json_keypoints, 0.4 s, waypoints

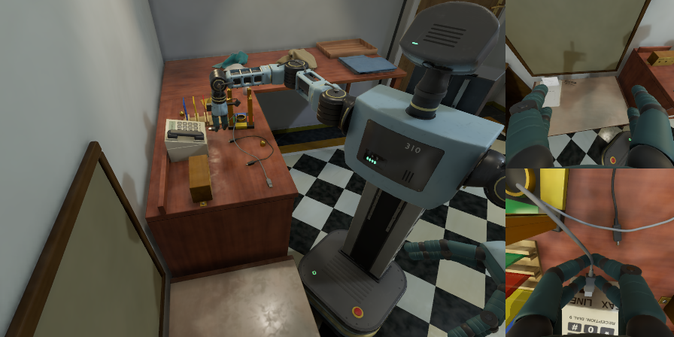R 217 -693 62, 2 -10 -99, 41 91 -8, 0, tips 18 -2 130, 19 8 131, -19 13 130, -19 -12 130. L 429 217 288, 63 -54 -56, -62 -78 6, 112, tips 19 66 131, 19 -66 131, -19 -66 131, -19 66 131. Base. Camera 756 173 715, -48 -57 -67, -75 66 -2
{"right": {"points": [214.8, -680.5, 181.4, 213.1, -701.6, 62.9, 221.4, -683.4, 61.2], "thumb": [18.2, -1.7, 130.0], "index": [18.6, 7.7, 130.7], "middle": [-18.6, 13.2, 130.4], "ring": [-18.6, -12.1, 130.2]}, "left": {"points": [353.2, 281.8, 355.0, 387.9, 165.5, 291.8, 469.6, 268.5, 284.2], "thumb": [18.6, 66.1, 131.0], "index": [18.6, -66.2, 131.0], "middle": [-18.6, -66.2, 131.0], "ring": [-18.6, 66.2, 131.0]}, "base": [0.0, 0.0, 0.000]}

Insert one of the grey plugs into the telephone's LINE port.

{"right": {"points": [212.9, -698.6, 167.6, 208.0, -711.4, 47.9, 216.3, -693.2, 47.3], "thumb": [18.6, 23.8, 111.3], "index": [18.6, -31.8, 98.4], "middle": [-18.6, -26.1, 101.5], "ring": [-18.6, 26.8, 101.4]}, "left": {"points": [353.1, 282.2, 354.9, 387.8, 165.8, 291.8, 469.5, 268.9, 284.2]}}
